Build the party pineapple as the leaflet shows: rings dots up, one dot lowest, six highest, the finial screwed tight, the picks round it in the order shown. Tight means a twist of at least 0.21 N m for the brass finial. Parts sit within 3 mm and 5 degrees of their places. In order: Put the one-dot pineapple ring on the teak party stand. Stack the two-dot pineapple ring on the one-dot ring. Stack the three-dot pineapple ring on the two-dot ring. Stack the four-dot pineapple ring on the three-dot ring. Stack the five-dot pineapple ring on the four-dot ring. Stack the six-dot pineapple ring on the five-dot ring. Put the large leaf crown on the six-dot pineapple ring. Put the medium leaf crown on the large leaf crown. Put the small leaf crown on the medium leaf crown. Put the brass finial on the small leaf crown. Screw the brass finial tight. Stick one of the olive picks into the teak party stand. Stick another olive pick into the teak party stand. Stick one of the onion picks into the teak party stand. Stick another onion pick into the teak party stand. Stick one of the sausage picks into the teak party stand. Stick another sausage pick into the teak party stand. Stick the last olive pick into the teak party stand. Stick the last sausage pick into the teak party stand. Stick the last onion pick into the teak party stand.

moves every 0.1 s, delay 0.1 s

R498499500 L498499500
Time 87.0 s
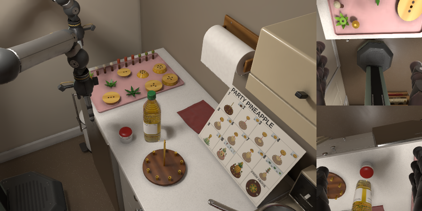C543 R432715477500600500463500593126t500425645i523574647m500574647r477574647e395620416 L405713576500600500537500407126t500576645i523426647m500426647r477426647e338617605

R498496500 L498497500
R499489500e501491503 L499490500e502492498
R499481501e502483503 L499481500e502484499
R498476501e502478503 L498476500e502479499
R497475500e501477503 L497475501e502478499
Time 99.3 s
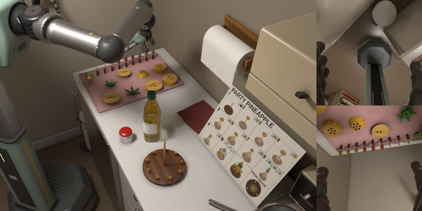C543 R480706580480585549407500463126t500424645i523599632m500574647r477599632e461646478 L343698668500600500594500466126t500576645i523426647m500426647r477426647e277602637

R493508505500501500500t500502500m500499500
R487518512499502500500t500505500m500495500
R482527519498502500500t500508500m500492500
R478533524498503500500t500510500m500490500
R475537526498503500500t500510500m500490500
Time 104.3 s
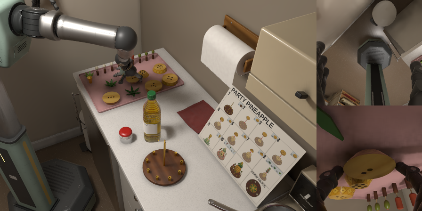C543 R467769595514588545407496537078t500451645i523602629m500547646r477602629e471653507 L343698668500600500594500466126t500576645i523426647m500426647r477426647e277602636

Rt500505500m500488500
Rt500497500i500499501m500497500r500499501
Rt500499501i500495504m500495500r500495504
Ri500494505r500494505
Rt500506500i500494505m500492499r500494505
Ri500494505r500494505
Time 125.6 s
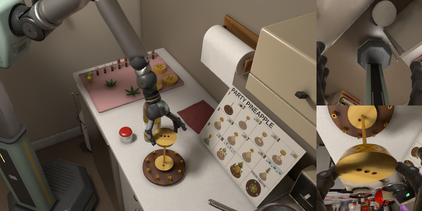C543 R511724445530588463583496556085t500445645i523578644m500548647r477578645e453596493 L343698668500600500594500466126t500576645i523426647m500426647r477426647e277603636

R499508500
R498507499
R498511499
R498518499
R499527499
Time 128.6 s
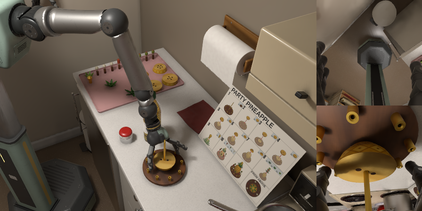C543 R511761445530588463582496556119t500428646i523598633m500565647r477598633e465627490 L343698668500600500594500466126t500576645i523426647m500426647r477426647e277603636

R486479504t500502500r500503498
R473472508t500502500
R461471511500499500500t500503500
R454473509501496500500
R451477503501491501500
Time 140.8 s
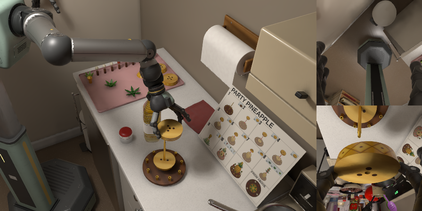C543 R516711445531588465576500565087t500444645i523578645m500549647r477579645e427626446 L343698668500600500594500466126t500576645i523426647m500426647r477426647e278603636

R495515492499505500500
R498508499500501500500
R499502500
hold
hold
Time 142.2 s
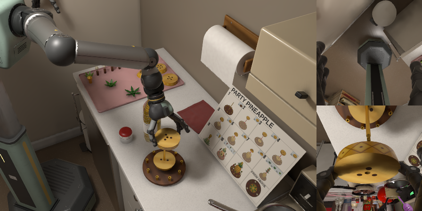C543 R514718439526588461584500555087t500444645i523578645m500549647r477579645e429627447 L343698668500600500594500466126t500576645i523426647m500426647r477426647e278603636

R496503506
R495503508
R495503509
R495503508
R496502506
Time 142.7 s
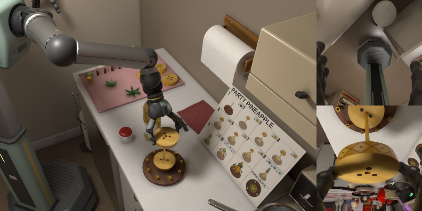C543 R512720443526588461584500555087t500444645i523578645m500549647r477579645e430628447 L343698668500600500594500466126t500576645i523426647m500426647r477426647e278603636

R496502504
R497503502
R498503500
R499505500
R499508500
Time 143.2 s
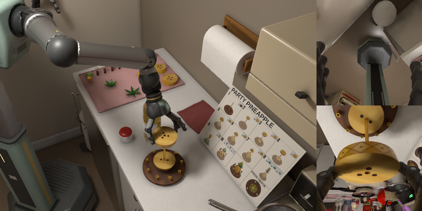C543 R511722445526588461584500554087t500444645i523578645m500549647r477579645e430629447 L343698668500600500594500466126t500576645i523426647m500426647r477426647e278603636

R499509500
R498508499
R498507499
R498506499
R498508500
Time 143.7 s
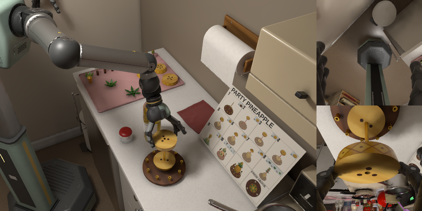C543 R511727445526588461584500555087t500444645i523578645m500549647r477579645e431631448 L343698668500600500594500466126t500576645i523426647m500426647r477426647e278603636

R498512499
R499520499
R499529500e508516503
R499534500e510519504
R499534499e510517505
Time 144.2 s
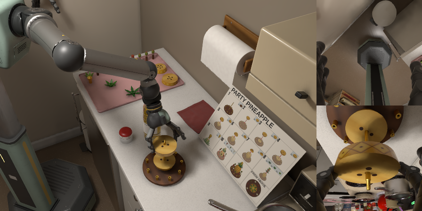C543 R511737445525588461584500555087t500444645i523578645m500549647r477579645e434635449 L342698668500600500594500466126t500576645i523426647m500426647r477426647e278603636

R498534500e511516506
R498530500e509515506
R498523500
R498514500
R498506500
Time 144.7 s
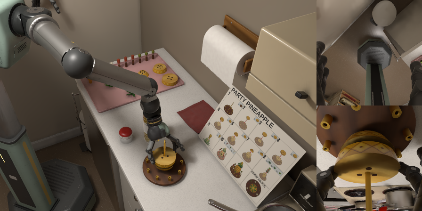C543 R511754445526588460584500555087t500444645i523578645m500549647r477579645e438643451 L343698668500600500594500466126t500576645i523426647m500426647r477426647e278603637

hold
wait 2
R499500499t500515500m500477498r500499500
Rt500505500m500492500r500499500
Rt500499500m500501500r500501500
Rr500501500
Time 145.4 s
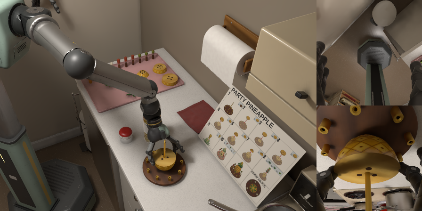C543 R511756445526588460584500555088t500443645i523578645m500549647r477578645e439644452 L342698668500600500594500466126t500576645i523426647m500426647r477426647e278603636

hold
Rt500499500m500501500
Rt500497501m500503500
Rt500491501i500508496m500509500r500508496
Rt500491500i500515491m500512500r500515491
Ri500516490m500509500r500516490
Ri500515490r500515490
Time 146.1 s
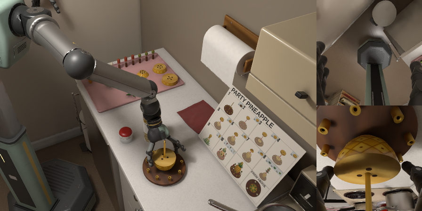C543 R511756445526588461584500555110t500434645i523588640m500561647r477589639e439644452 L343698668500600500594500466126t500576645i523426647m500426647r477426647e278603636

Rt500499500i500511492r500510493
R497498499t500501500r500506495
R492489499t500502500i500504497
R485479499t500503500r500502498
R473473498r500504496
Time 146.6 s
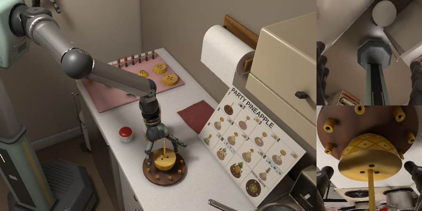C543 R509753445526588461584500555112t500433645i523602630m500563647r477599632e438643451 L343698668500600500594500466126t500576645i523426647m500426647r477426647e278603636

R461473498r500504496
R454479502e471476486
R450487508e482469495
R452497515e497463506
R453505519e510465514
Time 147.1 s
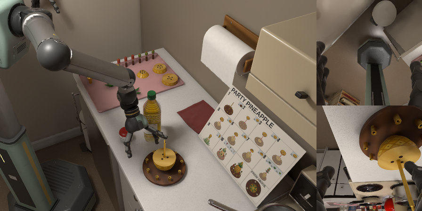C543 R487743447526588461584500555110t500435645i523603629m500563647r477599633e424630444 L342698668500600500594500466126t500576645i523426647m500426647r477426647e278603636

R453509522501500501500e516470518
R453509523501499501500e522476522
R455509527501496501500e522485520
R461508533501493501500
R474508542501488502500
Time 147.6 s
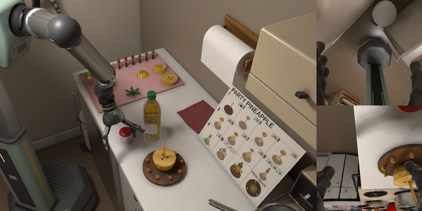C543 R463748461527589462581500558110t500435645i523603629m500563647r477599633e432615453 L343698668500600500594500466126t500576645i523426647m500426647r477426647e278603636

R488507546501484502500
R501506550501481502500r500504496e523516512
R510504550501479503500
R517502547501479503500
R521502546502479502500
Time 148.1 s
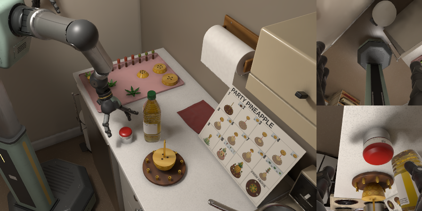C543 R461751487533591474558502581110t500435645i523603629m500563647r477598633e444622460 L343698668500600500594500466126t500576645i523426647m500426647r477426647e278603636

R525501545502478502500r500504496e513512510
R526500543501479501500e512514509
R528501543501478501500
R529501542501478501500
R528501542501479501500r500504496
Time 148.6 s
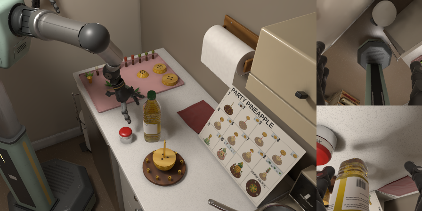C543 R476753512537592490521502598110t500435645i523603629m500563647r477598633e452628466 L342698668500600500594500466126t500576645i523426647m500426647r477426647e278603636

R527501543502479500500
R527501544502478499500
R527501543501478498500
R527502543501477497500r500504496e511515514
R526503543502477496500
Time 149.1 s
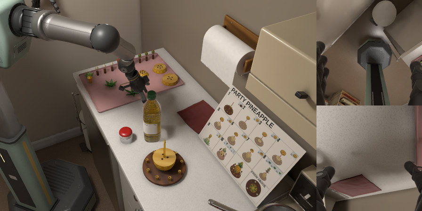C543 R492754536538592507481500598110t500435645i523603629m500563647r477598633e458634474 L342698668500600500594500466126t500576645i523426647m500426647r477426647e277603636

R525503544502477495500
R523504543502478493500
R523504545503477491500r500504496
R522504544503477490500
R522503544503477491500
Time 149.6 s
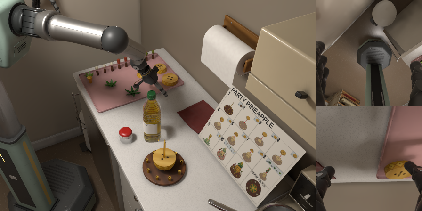C543 R506757561541587527441502581110t500435645i523603629m500563647r477597634e464641484 L343698668500600500594500466126t500576645i523426647m500426647r477426647e277602637

R522501545503478493500
R521496546501481497500r500504497
R519491546499483501500
R518490544497486505500
R515493540496489508500r500504496
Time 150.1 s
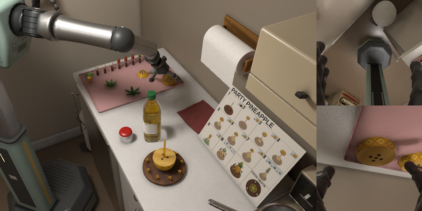C543 R516757584534584542418505556110t500435645i523603629m500563647r477599633e469648497 L343698668500600500594500466126t500576645i523426647m500426647r477426647e277602636

R508503525497494506500
R502512510498498503500r500504497
R499510500r500503498
Rr500503497
hold
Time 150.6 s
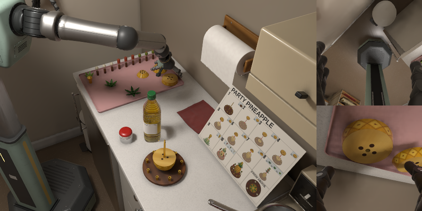C543 R521760596522589541412500547110t500435645i523603629m500563647r477602630e471654511 L343698668500600500594500466126t500576645i523426647m500426647r477426647e277602636

Rr500502498
R499501499
R499511499
R499521498
R499523498
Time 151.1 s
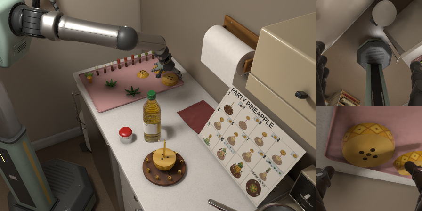C543 R521763596522589541412500547110t500435645i523603629m500563647r477601631e471655512 L342698668500600500594500466126t500576645i523426647m500426647r477426647e277602636

R499520499
R499510499
R498502499
hold
hold
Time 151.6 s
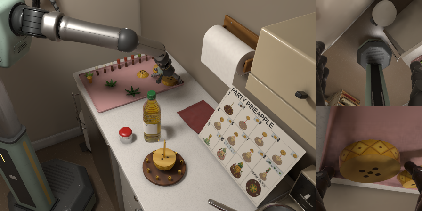C543 R521771595522589541412500547110t500435645i523603629m500563647r477601630e471659515 L343698668500600500594500466126t500576645i523426647m500426647r477426647e277602636

hold
hold
R499498500
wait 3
Rt500503500m500497500r500501499
Rt500507500m500493500
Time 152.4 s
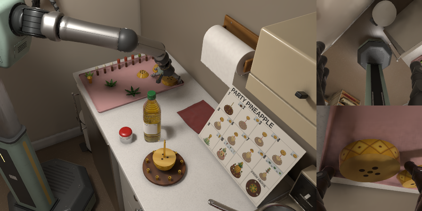C543 R521771596522588541412500547110t500435645i523603629m500563647r477601630e471659515 L343698668500600500594500466126t500576645i523426647m500426647r477426647e277602636

Rt500510500m500490500
Rt500510500m500489500r500502498
Rt500508500m500489500
Rt500506500m500489500
Rt500497500m500496500
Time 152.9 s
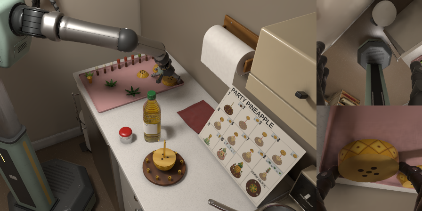C543 R521771596522588541412500547088t500445645i523603629m500551647r477600632e471659515 L343698668500600500594500466126t500576645i523426647m500426647r477426647e277602636

Rt500504501i500498502m500485500r500500499
Rt500512501i500494505m500475498r500497503
Rt500517501i500492506m500474498r500494504
R499493499t500521500i500493505m500472496r500494504
R499482499t500523499i500494505m500472496r500494505
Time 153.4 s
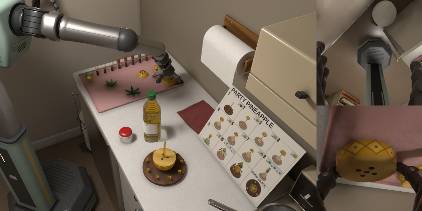C543 R521770596522589541412500547085t500443646i523596635m500547647r477594636e471659515 L342698668500600500594500466126t500576645i523426647m500426647r477426647e277602636

R499470493501502500500t500523499i500493504r500493504
R499464481501507500500i500493504m500471496r500493504
R500463468500511500500t500521499i500496503r500494504
R500467460500514500500t500520499r500493504
R501470455500516500500
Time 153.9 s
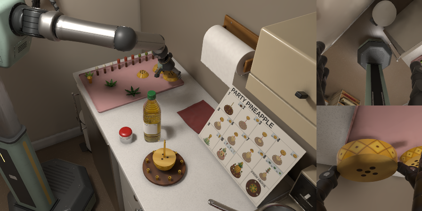C543 R522754586527588538418500558085t500445645i523586642m500548647r477585642e470651503 L343698668500600500594500466126t500576645i523426647m500426647r477426647e277602636

R502472455500517500500t500521499r500498501e491483467
R502472455500517500500r500498501e489486467
R502471456500517501500e487488469
R502470456500517501500
R502471454500517500500
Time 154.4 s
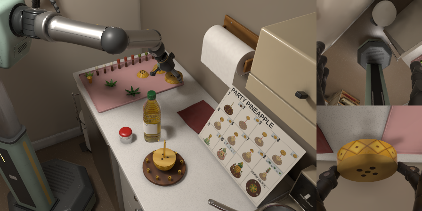C543 R524739562538588528441500580085t500445645i523589640m500548647r477580644e464641484 L343698668500600500594500466126t500576645i523426647m500426647r477426647e277603636

R501472454500517500500
R501473454499517500500
R501474453499517500500e484493478
R499477453500517500500
R499478451500519500500
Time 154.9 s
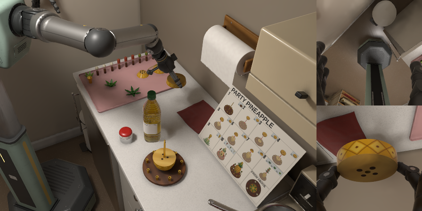C543 R525725536545588515469500595085t500445645i523589640m500548647r477580645e455634469 L342698668500600500594500466126t500576645i523426647m500426647r477426647e277603636

R498479450500519500500
R497482451500519500500
R496483449500519500500
R495486449500519501500e484496486
R495488449500519501500
